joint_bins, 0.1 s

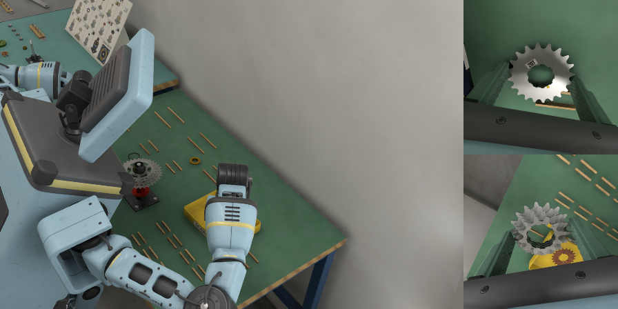R joints 131 69 -75 124 108 -108 7, 391 -321 202, -1 0 -100, -78 63 1, 74. L joints 121 109 -101 131 -94 88 24, 260 488 18, -12 -2 -99, 4 -100 1, 82. Torso joints 346. Base. Camera -87 -1011 1192, 43 63 -65, 86 -51 7

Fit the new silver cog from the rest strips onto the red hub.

128 128 128 128 128 128 128 146 129 128 134 129 132 134 129 163 128 128 128 128
